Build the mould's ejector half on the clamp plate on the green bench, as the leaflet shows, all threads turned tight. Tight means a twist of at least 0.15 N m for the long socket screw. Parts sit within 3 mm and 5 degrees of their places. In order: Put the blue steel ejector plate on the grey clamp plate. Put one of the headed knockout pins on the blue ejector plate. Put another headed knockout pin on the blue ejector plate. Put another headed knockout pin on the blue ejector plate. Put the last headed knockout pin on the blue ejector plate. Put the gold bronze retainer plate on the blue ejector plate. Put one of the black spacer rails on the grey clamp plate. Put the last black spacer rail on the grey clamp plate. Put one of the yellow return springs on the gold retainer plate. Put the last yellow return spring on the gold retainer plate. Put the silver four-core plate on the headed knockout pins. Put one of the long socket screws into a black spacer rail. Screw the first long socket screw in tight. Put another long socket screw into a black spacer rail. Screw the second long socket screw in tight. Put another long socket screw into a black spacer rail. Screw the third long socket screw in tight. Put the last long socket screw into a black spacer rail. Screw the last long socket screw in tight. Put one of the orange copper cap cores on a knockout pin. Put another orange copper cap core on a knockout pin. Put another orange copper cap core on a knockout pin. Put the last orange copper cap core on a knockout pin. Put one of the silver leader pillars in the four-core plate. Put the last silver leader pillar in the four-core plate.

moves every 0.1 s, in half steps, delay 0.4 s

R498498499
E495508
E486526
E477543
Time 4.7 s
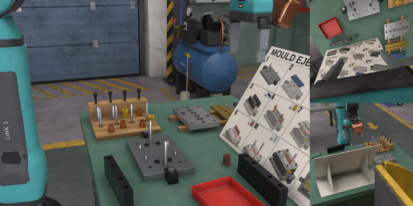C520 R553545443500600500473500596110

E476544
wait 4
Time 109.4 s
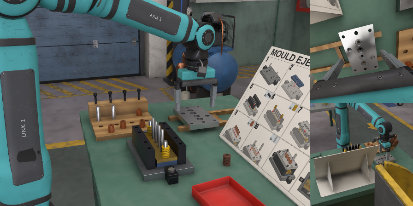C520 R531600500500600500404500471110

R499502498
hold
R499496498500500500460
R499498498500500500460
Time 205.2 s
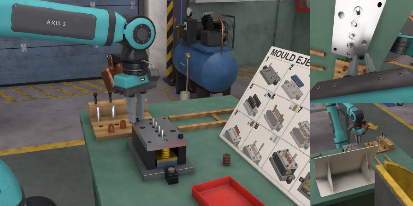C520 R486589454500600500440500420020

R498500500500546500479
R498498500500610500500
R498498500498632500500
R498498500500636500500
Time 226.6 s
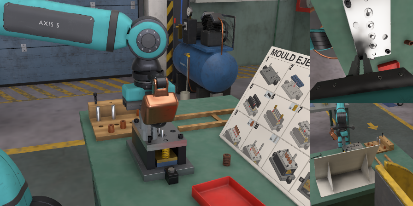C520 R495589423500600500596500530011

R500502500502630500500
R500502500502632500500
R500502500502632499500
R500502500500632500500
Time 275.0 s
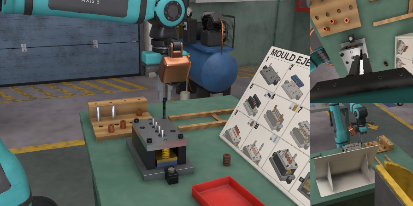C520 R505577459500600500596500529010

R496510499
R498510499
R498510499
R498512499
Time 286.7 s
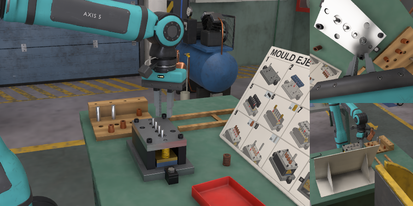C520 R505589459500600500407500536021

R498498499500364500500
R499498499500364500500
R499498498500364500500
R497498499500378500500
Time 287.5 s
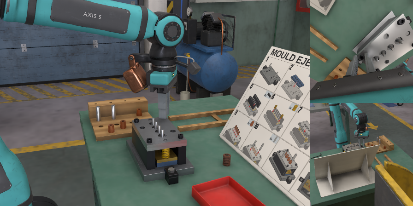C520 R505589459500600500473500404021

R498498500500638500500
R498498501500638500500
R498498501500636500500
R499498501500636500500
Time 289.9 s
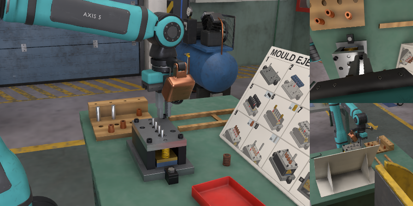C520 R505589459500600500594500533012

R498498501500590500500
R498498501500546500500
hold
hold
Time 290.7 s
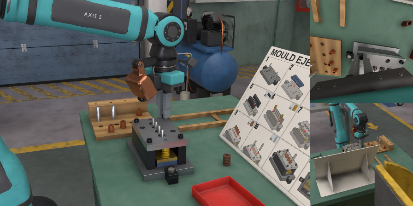C520 R505589459500600499563500422012

R497498500502364499500
R497498499502364499500
R498498499500364500500
R498498498500364498500
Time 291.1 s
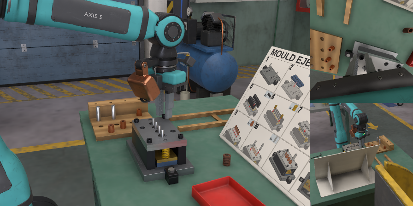C520 R505589459500600500572500431021

R498498500500364498500
R498498499500364500500
R498498499500364500500
R499498499500364500500
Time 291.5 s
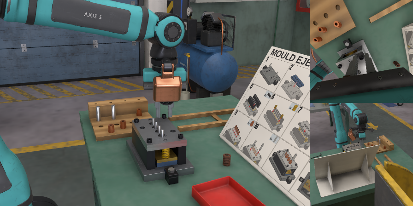C520 R505589459500600500599500516021

R497498499502364499500
R497498499500364500500
R498498500500364500500
R498498500500364500500
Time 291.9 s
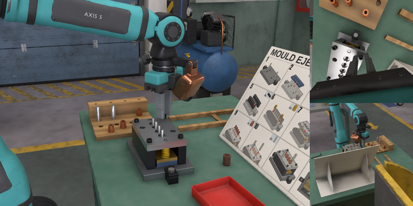C520 R505589459500600500554500584021

R498498499502364501500
R498498499500364500500
R498498499500364500500
R499498498500364500500
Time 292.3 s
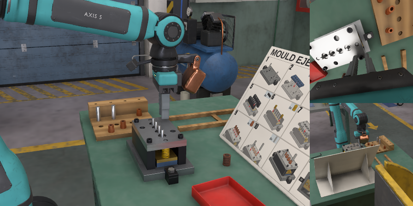C520 R505589459500600500474500596021

R497498499502364499500
R498498501502364499500
R498498500500364500500
R500498500500364500500
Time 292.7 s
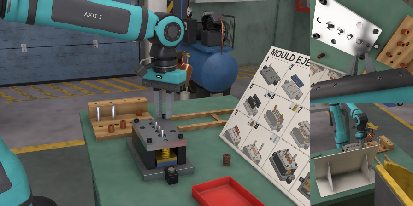C520 R505589459500600500411500545021

R498498499499364502500
R498498499500364500500
R499498499500364500500
R499498498500364500500
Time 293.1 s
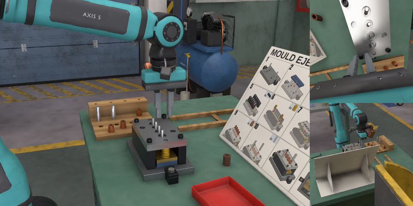C520 R505589459501600500403501474021

R497498499498378501500
R498498500498456500500
R498498500500546500479
R498498500500610500500
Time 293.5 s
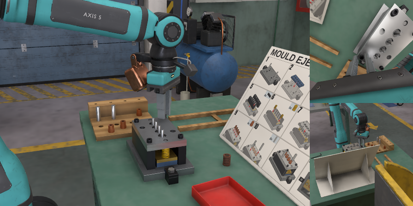C520 R505589459500600501464501407021

R498498498500632500500
R498498500500636500500
R498498501500638500500
R498498501500638500500
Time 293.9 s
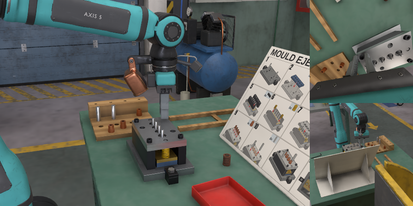C520 R505589459500600500500500400015

R499498501501636499500
R499498502501636498500
R497498501501636498500
R498498502500636498500
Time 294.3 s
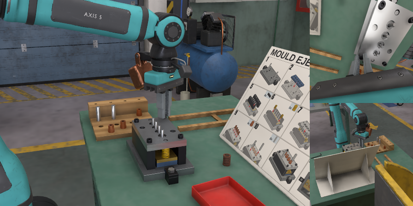C520 R505589459500600500427500432012

R498498502500636498500
R499498502499636498500
R498498501500636500500
R498498501502636499500
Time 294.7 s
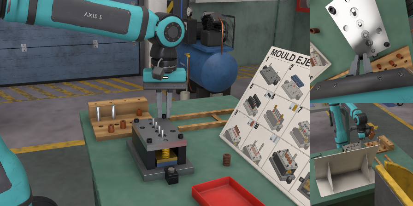C520 R505589459500600500400500509012

R499498502501636498500
R499498502501636498500
R500498502500636500500
R498498502500636500500
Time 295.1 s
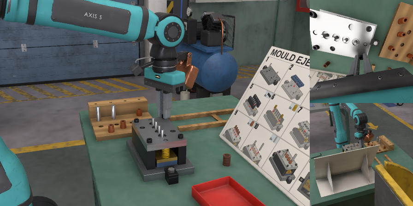C520 R505589459500600500440500580012

R498498502500636500500
R498498501499636498500
R498498501500636500500
R499498501500636500500
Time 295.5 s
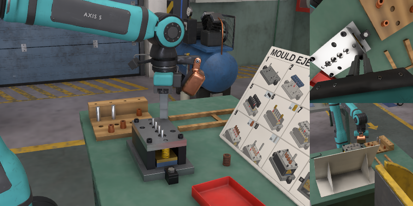C520 R505589459500600500519500598012

R499498502500636500500
R499498502500636500500
R498498502500636500500
R498498500500636500500
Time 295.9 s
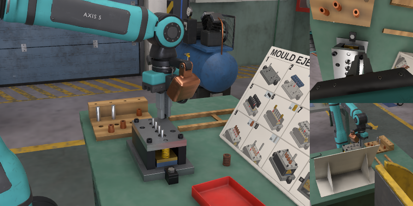C520 R505589459500600500585500552012

R498498501500628500500
R498498501500590500500
hold
hold
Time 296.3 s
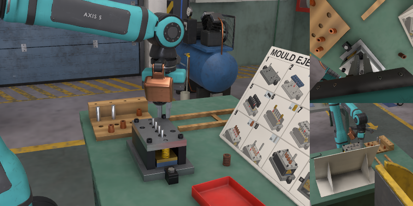C520 R505589459500600500596500472012

R499498502501502498500
hold
hold
R499498502500452500510
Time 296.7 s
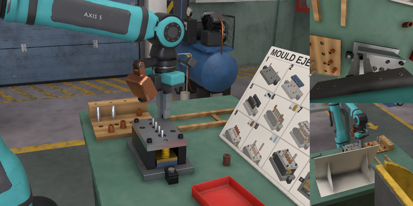C520 R505589459500600500563500423012

R499498502500406500509
R499498501500372500500
R497498500500364500500
R497498499500364500500
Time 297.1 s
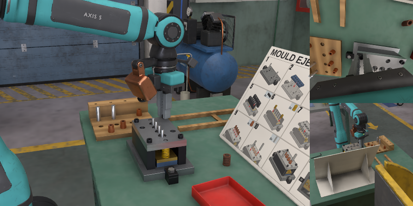C520 R505589459500600500562500422012

R498498499500364500500
R498498498502364500500
R498498500500364500500
R498498499500364500500
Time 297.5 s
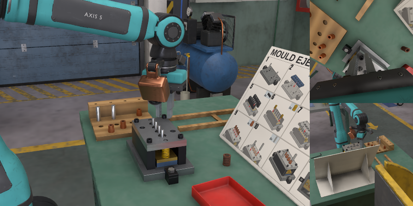C520 R505589459500600500597500475021

R497498501500364500500
R499498499501364499500
R497498499502364499500
R497498499502364499500
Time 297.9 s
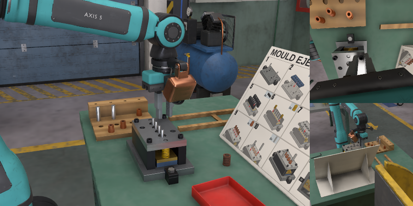C520 R505589459500600500583500555021

R498498500500364500500
R498498500500364500500
R498496499500364500500
R498496499500364500500
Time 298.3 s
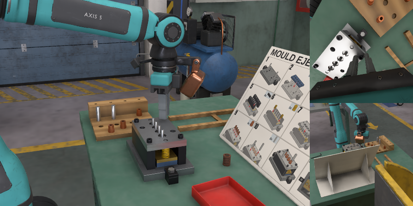C520 R505589459500600500525500597021

R498498499500364500500
R499498498500364500500
R499498498500364500500
R498498499500364500500
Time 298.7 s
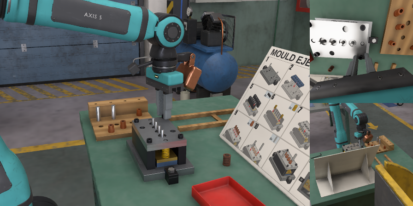C520 R505589459500600500437500577021

R498498500500364500500
R498498500500364502500
R500498500499364502500
R498498499500364500500
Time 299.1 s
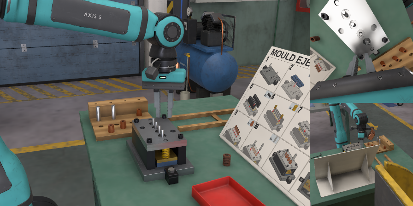C520 R505589459500600500400500505021

R499498499500364500500
R497498499500364500500
R498498501500380500500
R498498500500458500500
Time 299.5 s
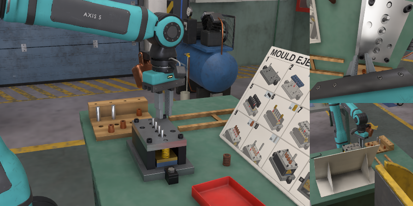C520 R505589459500600500422500437021

R498498500500546500479
R498498498500610500500
R498498500500632500500
R498500500500636500500
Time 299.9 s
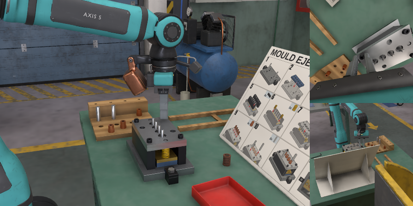C520 R505589459500600500503500400021

R498500501500636500500
R498500501502636499500
R499500501501636499500
R499500502501636498500
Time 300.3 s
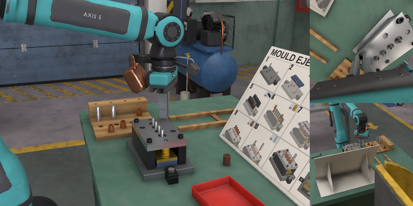C520 R505589459500600500461500408011

R497500501500636500500
R498500502500636498500
R498500502500636498500
R498500501501636498500
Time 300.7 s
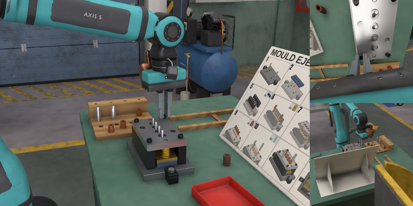C520 R505589459500600500405500468010

R498500501502636499500
R498500501502636499500
R499500502500636500500
R499500502500636500500
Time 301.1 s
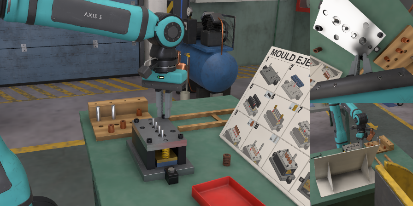C520 R505589459500600500408500539010

R498500501500636500500
R498500502500636500500
R498500502500636500500
R498500501500636500500
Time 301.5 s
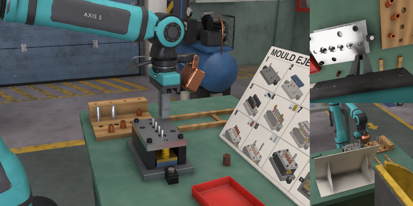C520 R505589459500600500477500597010

R498500501500636500500
R499500501500636500500
R499500502500636500500
R499500502500636500500
